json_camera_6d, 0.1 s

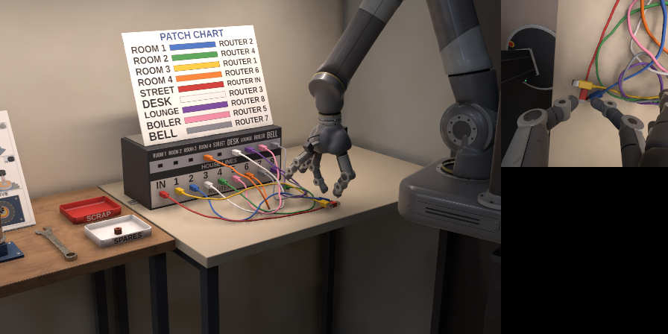R 211 53 1686, 5 93 35, -69 -22 69, 21, tips 0 -23 176, 30 124 157, 0 21 178, -30 124 157. Base. Camera 604, 0 -96 -29
{"arm": {"position": [0.211, 0.053, 1.686], "rotation": [-0.719, 0.281, -0.636, -0.693, -0.217, 0.687], "gripper": 0.021, "thumb": [0.000, -0.023, 0.176], "index": [0.030, 0.124, 0.157], "middle": [0.000, 0.021, 0.178], "ring": [-0.030, 0.124, 0.157]}, "base": [0.000, 0.000, 0.000]}

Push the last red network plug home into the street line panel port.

{"arm": {"position": [0.218, 0.053, 1.691], "rotation": [-0.724, 0.276, -0.632, -0.687, -0.211, 0.695], "gripper": 0.022, "thumb": [0.000, -0.024, 0.176], "index": [0.030, 0.124, 0.157], "middle": [0.000, 0.022, 0.178], "ring": [-0.030, 0.124, 0.157]}, "base": [0.000, 0.000, 0.000]}
